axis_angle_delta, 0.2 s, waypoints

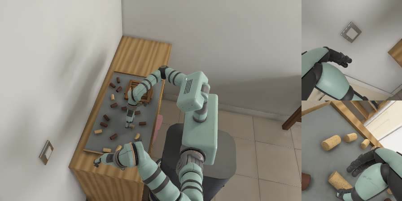R 428 -93 41, 0 0 -100, 14 99 0, 35, tips 12 16 104, 17 63 106, 3 64 105. L 404 354 455, 0 0 -100, -100 0 0, 81, tips 13 10 103, 18 -89 104, 3 -90 105. Base. Camera 242 696 1367, 6 -60 -80, -98 -18 7

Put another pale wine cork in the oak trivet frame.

right position: -0.1 -0.1 -1.6; rotation: -0.30 -0.82 -0.49 0.1; gripper: 2.1; thumb: 0.0 0.7 0.0; index: 0.0 -1.0 0.0; middle: 0.0 -0.7 0.0
left position: 0.0 0.0 0.0; rotation: -0.97 -0.20 0.10 0.1
base: 0.0 0.0 0.0
